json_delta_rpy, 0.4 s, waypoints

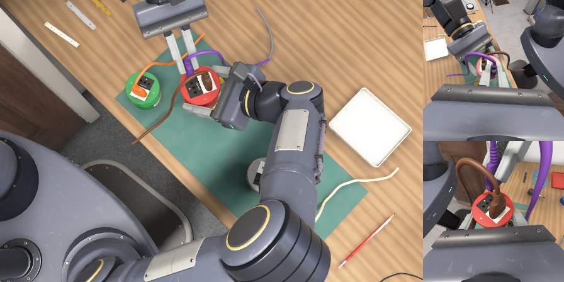R 438 -75 188, -22 80 -56, 97 26 0, 69. L 443 -48 268, -37 -62 -69, -86 51 0, 13. Camera 239 -263 1034, 16 12 -98, 61 -79 0

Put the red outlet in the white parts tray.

{"right": {"position": {"x": -0.2, "y": 0.1, "z": -0.2}, "rotation": {"roll": 0.0, "pitch": -0.2, "yaw": 0.7}, "grip": 0.54}, "left": {"position": {"x": -12.5, "y": -19.4, "z": -1.5}, "rotation": {"roll": 0.0, "pitch": 0.0, "yaw": 0.1}, "grip": 0.00}}
